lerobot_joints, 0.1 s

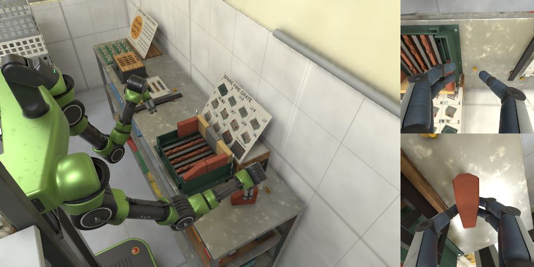R joints 0 37 65 33 -86 115, 702 -169 78, -3 -6 -100, -39 -92 7, 24, tips 0 -20 145, 12 21 146, -12 21 146. L joints 24 15 130 -28 -108 -131, 484 430 246, 29 -3 -96, 10 99 0, 43, tips 0 30 145, 12 -29 146, -12 -29 146. Torso joints 678. Base. Camera 142 -734 1247, 34 62 -71, 88 -48 1
{"right_j1.pos": 0.1, "right_j2.pos": 36.7, "right_j3.pos": 64.9, "right_j4.pos": 33.2, "right_j5.pos": -86.4, "right_j6.pos": 115.2, "right_grip.pos": 19, "right_thumb_x.pos": 0.0, "right_thumb_y.pos": -20.0, "right_thumb_z.pos": 144.6, "right_index_x.pos": 11.5, "right_index_y.pos": 21.3, "right_index_z.pos": 146.2, "right_middle_x.pos": -11.5, "right_middle_y.pos": 21.2, "right_middle_z.pos": 146.3, "left_j1.pos": 24.0, "left_j2.pos": 14.9, "left_j3.pos": 130.5, "left_j4.pos": -27.8, "left_j5.pos": -108.1, "left_j6.pos": -131.3, "left_grip.pos": 34, "left_thumb_x.pos": 0.0, "left_thumb_y.pos": 30.5, "left_thumb_z.pos": 145.5, "left_index_x.pos": 11.5, "left_index_y.pos": -29.3, "left_index_z.pos": 146.4, "left_middle_x.pos": -11.5, "left_middle_y.pos": -29.3, "left_middle_z.pos": 146.3, "t1.pos": 677.7, "forward.pos": 0.0, "left.pos": 0.0, "turn_left.pos": 0.0}

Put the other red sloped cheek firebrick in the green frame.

{"right_j1.pos": 0.1, "right_j2.pos": 36.9, "right_j3.pos": 67.4, "right_j4.pos": 33.1, "right_j5.pos": -88.5, "right_j6.pos": 116.6, "right_grip.pos": 8, "right_thumb_x.pos": 0.0, "right_thumb_y.pos": 0.9, "right_thumb_z.pos": 135.8, "right_index_x.pos": 11.5, "right_index_y.pos": 5.4, "right_index_z.pos": 140.9, "right_middle_x.pos": -11.5, "right_middle_y.pos": 3.4, "right_middle_z.pos": 140.3, "left_j1.pos": 24.1, "left_j2.pos": 14.8, "left_j3.pos": 130.6, "left_j4.pos": -27.7, "left_j5.pos": -108.1, "left_j6.pos": -131.3, "left_grip.pos": 34, "left_thumb_x.pos": 0.0, "left_thumb_y.pos": 29.9, "left_thumb_z.pos": 145.4, "left_index_x.pos": 11.5, "left_index_y.pos": -28.6, "left_index_z.pos": 146.3, "left_middle_x.pos": -11.5, "left_middle_y.pos": -29.2, "left_middle_z.pos": 146.2, "t1.pos": 677.8, "forward.pos": 0.1, "left.pos": 0.1, "turn_left.pos": 0.0}
